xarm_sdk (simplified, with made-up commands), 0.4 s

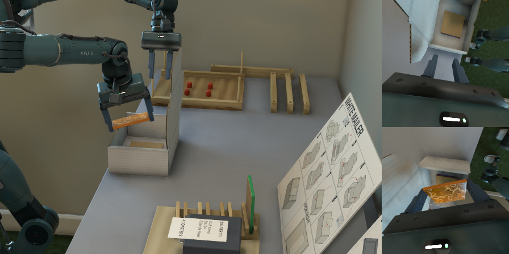R 485 -103 948, 15 29 -95, -93 -27 -23, 94. L 517 167 982, 0 -41 -91, -100 0 0, 36. Base. Camera 779 -1554 1575, -9 91 -40, 99 11 2
right.set_servo_cartesian([485.0, -102.5, 948.0, -166.4, 13.3, -70.5])
right.set_gripper_position(723)
left.set_servo_cartesian([517.5, 166.6, 982.1, 179.7, -24.4, -89.6])
left.set_gripper_position(282)
base.move(0.0, 0.0, 0.0)

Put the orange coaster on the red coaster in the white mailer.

right.set_servo_cartesian([495.0, -47.9, 910.7, -174.9, 25.1, -84.1])
right.set_gripper_position(700)
left.set_servo_cartesian([517.7, 166.8, 981.9, 179.7, -24.4, -89.6])
base.move(0.1, -0.1, 0.0)
